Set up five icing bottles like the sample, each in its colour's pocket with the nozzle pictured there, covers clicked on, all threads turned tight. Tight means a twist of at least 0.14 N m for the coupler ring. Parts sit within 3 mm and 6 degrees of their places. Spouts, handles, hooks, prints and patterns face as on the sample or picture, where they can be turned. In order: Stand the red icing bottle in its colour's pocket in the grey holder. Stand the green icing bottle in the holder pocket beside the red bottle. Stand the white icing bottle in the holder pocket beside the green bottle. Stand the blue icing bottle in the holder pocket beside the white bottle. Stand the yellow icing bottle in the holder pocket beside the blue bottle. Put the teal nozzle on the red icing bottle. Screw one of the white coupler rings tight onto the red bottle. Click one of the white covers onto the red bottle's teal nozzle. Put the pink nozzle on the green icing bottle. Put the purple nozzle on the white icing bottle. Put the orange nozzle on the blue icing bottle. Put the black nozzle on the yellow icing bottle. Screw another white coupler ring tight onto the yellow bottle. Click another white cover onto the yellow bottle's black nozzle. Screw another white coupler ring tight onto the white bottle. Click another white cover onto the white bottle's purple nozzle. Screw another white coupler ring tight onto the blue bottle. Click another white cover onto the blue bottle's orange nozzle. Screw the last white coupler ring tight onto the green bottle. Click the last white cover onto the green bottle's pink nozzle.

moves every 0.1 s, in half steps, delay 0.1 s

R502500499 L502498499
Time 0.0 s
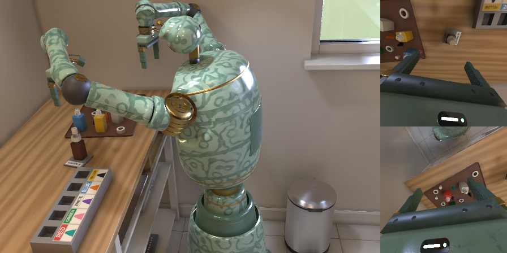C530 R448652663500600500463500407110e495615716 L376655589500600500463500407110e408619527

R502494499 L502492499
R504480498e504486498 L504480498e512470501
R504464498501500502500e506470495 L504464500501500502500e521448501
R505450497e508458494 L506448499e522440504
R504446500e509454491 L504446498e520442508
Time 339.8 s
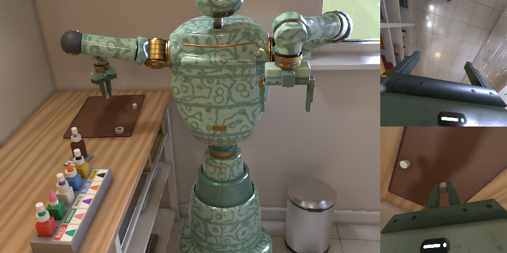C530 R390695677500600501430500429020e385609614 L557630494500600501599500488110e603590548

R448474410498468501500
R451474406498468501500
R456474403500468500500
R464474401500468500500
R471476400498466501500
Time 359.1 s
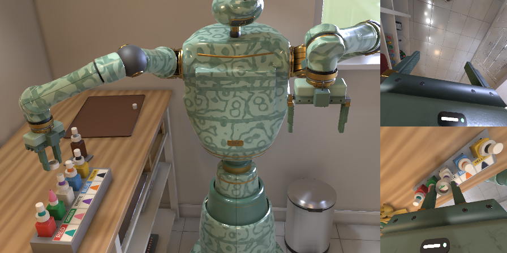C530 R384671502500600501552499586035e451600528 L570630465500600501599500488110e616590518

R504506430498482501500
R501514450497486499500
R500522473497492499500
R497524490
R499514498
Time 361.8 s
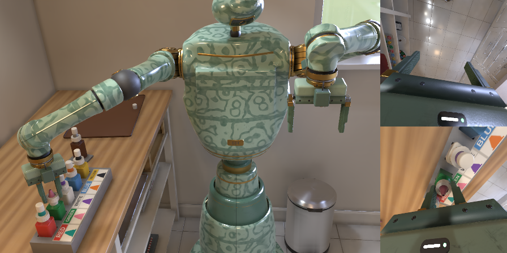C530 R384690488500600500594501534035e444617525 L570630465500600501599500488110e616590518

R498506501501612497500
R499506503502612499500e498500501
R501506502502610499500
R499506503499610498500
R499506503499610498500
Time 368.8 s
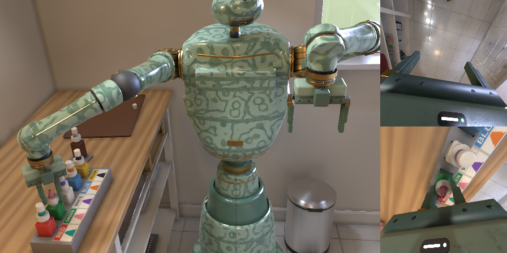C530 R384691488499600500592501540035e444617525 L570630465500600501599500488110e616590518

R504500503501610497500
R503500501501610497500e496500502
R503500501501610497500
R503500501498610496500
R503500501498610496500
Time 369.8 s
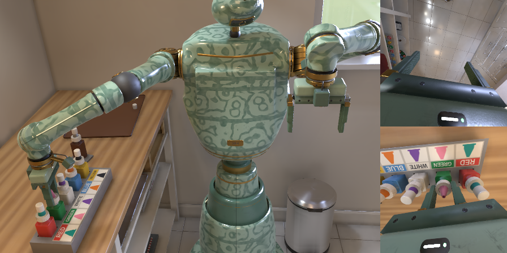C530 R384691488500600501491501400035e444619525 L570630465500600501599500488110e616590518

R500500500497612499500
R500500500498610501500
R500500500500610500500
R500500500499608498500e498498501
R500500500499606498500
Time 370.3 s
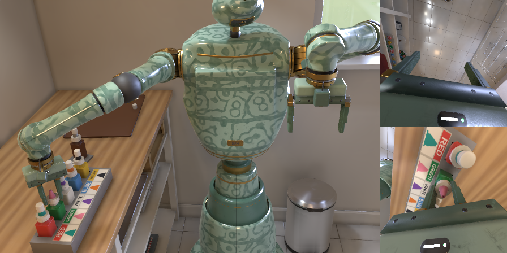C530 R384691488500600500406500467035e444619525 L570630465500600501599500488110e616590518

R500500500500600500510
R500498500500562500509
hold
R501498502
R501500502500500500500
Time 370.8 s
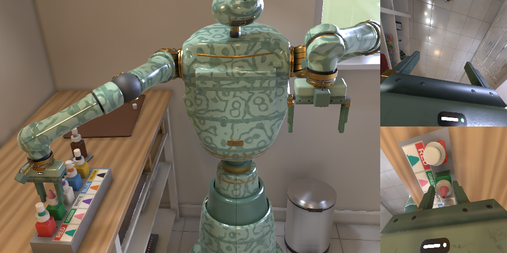C530 R384691488500600500401500514044e444619525 L570630465500600501599500488110e616590518

hold
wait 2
R499498503500464500500e496496502
R501498502498428501500
R500498500498406501500
R500498500501396502500e498498501
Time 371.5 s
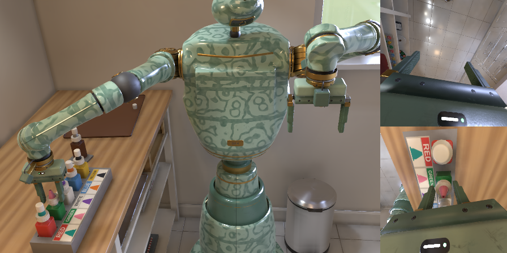C530 R384691488500600500402500479044e445619525 L570630465500600501599500488110e616590518

R501500502501390502500
R501498502498390501500
R500498500498390501500
R499498503500390500500e495498503
R501500502501392502500
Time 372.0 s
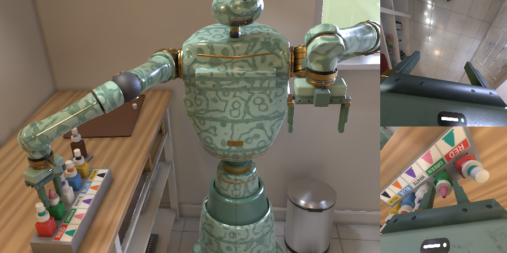C530 R384691488500600500468500405044e444618525 L570630465500600501599500488110e616590518

R500500500501390502500
R500500500500390500500e497498504
R499498503500390500500
R501498502498392501500
R501498502498390501500
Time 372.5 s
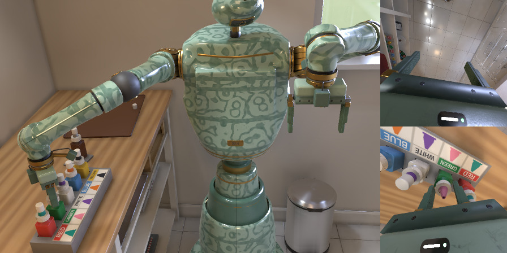C530 R384691488500600500557500418044e444618525 L570630465500600501599500488110e616590518

R500498500501390502500e496496502
R500498500501390502500
R500498500498392501500
R499500503498392501500
R501500502501390502500
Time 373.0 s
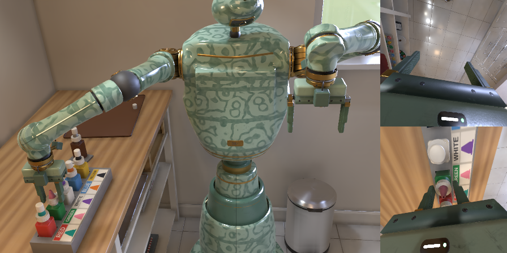C530 R384691488500600500599500517044e444618525 L570630465500600501599500488110e616590518

R501500502501390502500e498498501
R500498500498390501500
R500498500498390501500
R501498502501390502500e498496501
R501498502501394502500
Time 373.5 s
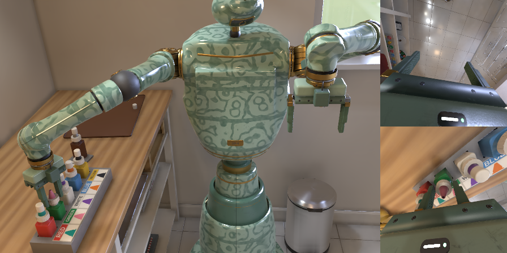C530 R384691488500600500545500589044e444618525 L570630465500600501599500488110e616590518

R499498503498412501500
R501500502498434501500
R500500500500466500500
R500500500500490500500
R499498503500498500500
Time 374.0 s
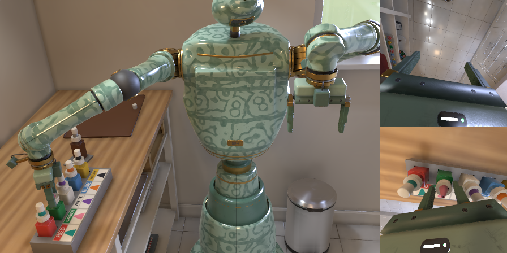C530 R384691488500600500475500597044e444617525 L570630465500600501599500488110e616590518

R501498502500500500486
hold
hold
hold
R501500502500506500495
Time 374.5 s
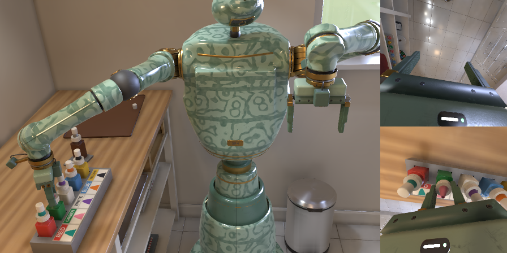C530 R384691488500600500475500597035e444617525 L570630465500600501599500488110e616590518

R501500502500540500500
R501500502500578500500
R500500500501598497500e497500504
R500500500501606497500
R500500500499610498500
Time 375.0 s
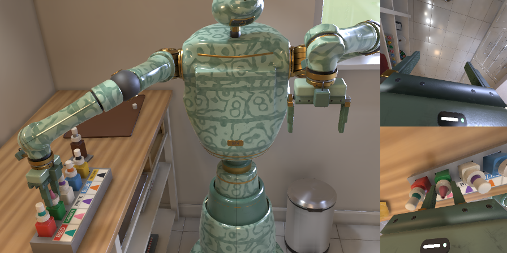C530 R384691488500600500533500594035e444617525 L570630465500600501599500488110e616590518

R501500502500610500500
R503500501502610499500e498498501
R503500501501610497500
R501500502499610498500
R501500502499610498500
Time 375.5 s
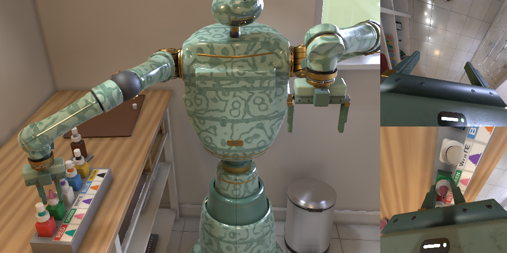C530 R384691488499600500600501509035e444618525 L570630465500600501599500488110e616590518

R503500501501610497500
R503500501501608497500e494500501
R503500501499610498500
R503500501498610496500
R502500499498608496500
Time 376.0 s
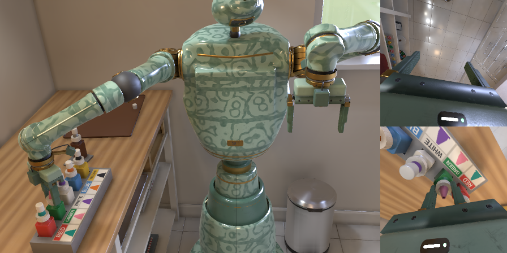C530 R384691488499600500558501418035e445618525 L570630465500600501599500488110e616590518

R502500499499610498500e494498501
R502500499499612498500
R502500499499610498500
R502500499499610498500
R500500500497610499500
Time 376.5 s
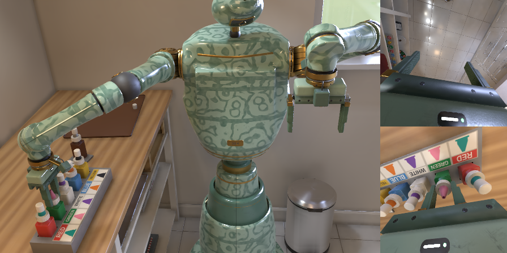C530 R384692488500600501469501405035e444619525 L570630465500600501599500488110e616590518

R501500502497608499500e502496499
R500500500499610498500
R500500500499610498500
R500500500500608500500
R500500500500598500500e500498500
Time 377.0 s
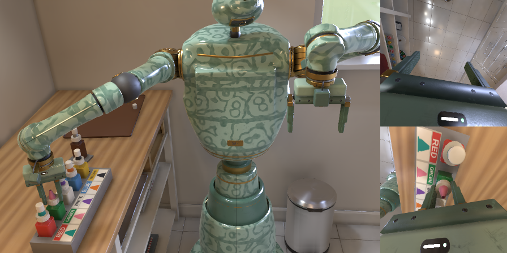C530 R384692488500600500402500478035e444619525 L570630465500600501599500488110e616590518

R501500502500582500510
R501500502500548500500
R500500500500516500500
hold
hold
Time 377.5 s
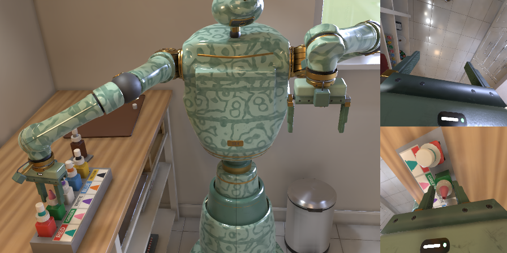C530 R384692488500600500404500527045e445619524 L570630465500600501599500488110e616590518

hold
R501498502500464500500
R501498502500426500500
R501500502500406500500e497494504
R500500500500396500500
R498498501498392501500
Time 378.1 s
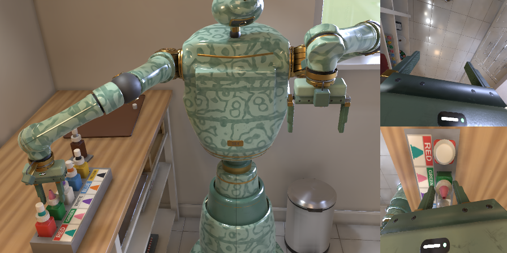C530 R384692488500600500402500481045e444619525 L570630465500600501599500488110e616590518

R500498500498390501500
R501498502499390503500
R501498502501390502500e501496502
R501500502500390500500
R498498501500390500500
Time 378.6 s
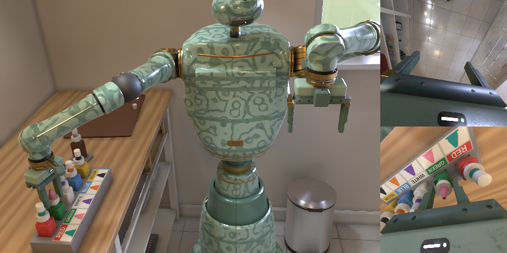C530 R384692488500600500466500406045e444619525 L570630465500600501599500488110e616590518

R500500500498390501500
R501500502498390501500e503496501
R501498502501392502500
R501498502501390502500
R500498500498390501500e498496501
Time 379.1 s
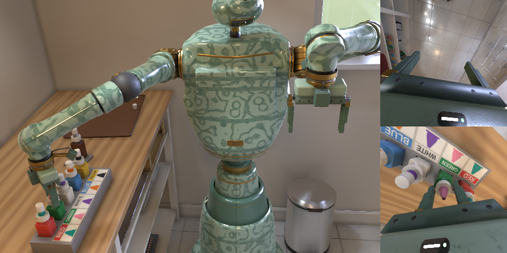C530 R384692488500600500571500430045e444619525 L570630465500600501599500488110e616590518

R500498500498390501500
R501498502501390502500
R501500502501390502500e498498501
R500500500498390501500
R498498501498390501500
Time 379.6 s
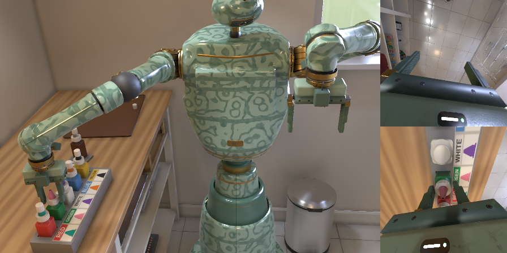C530 R384692488500600500597500526045e444618525 L570630465500600501599500488110e616590518

R499498503501390502500
R501498502501394502500e498496501
R501498502498410501500
R501498502498434501500
R501500502500462500500
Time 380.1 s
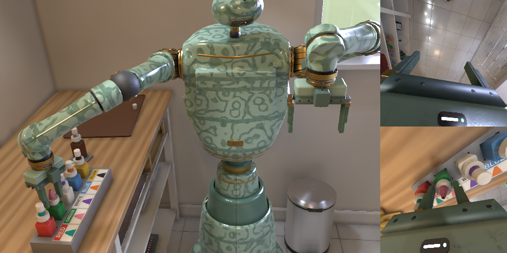C530 R384692488500600500542500591045e444617525 L570630465500600501599500488110e616590518

hold
hold
R500498500500500500485
hold
hold
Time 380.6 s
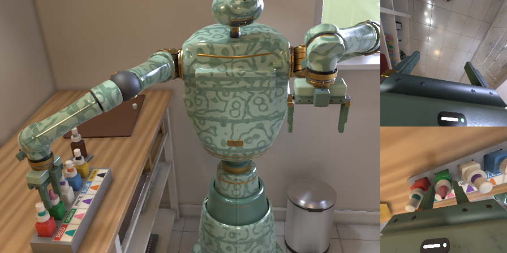C530 R384692488500600500526500596035e443618525 L570630465500600501599500488110e616590518

hold
R501500502500506500500
R501500502500534500500
R498500501500564500500
R500500500500588500500
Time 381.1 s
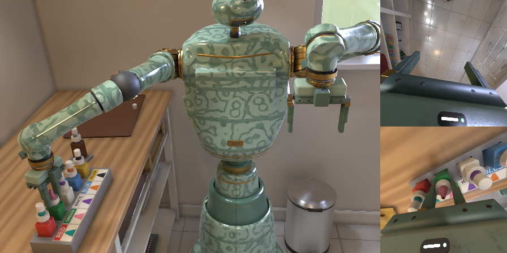C530 R384692488500600500543500590035e444618525 L570630465500600501599500488110e616590518

R501500502500602500500e502498499
R501500502502608499500
R501500502501608497500
R501500502499608498500
R501500502501610497500e497498504
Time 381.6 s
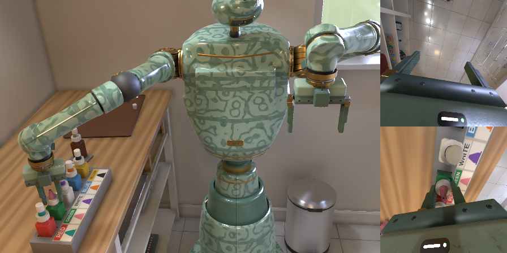C530 R384692488499600500599501516035e444618525 L570630465500600501599500488110e616590518

R503500501501610497500
R503500501499608498500
R503500501499608498500
R503500501498610496500
R503500501498610496500e494498501
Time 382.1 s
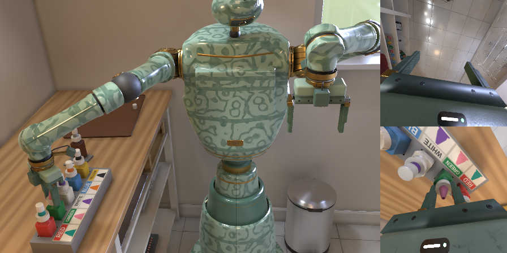C530 R384692488499600501564501423035e445619525 L570630465500600501599500488110e616590518

R502500499499610498500
R502500499499610498500
R502500499499610498500
R502500499499608498500e496496502
R502500499499608498500
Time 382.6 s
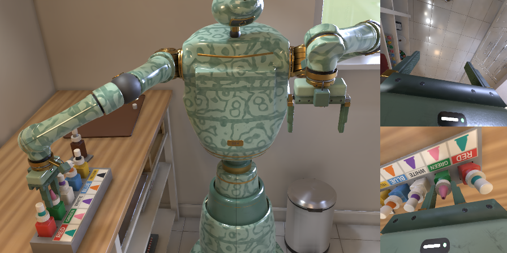C530 R384692488500600501467500406035e444620525 L570630465500600501599500488110e616590518

R501500502499610498500
R501500502499610498500
R500500500500610500500
R502500499500606500500e500496500
R502500499500584500500
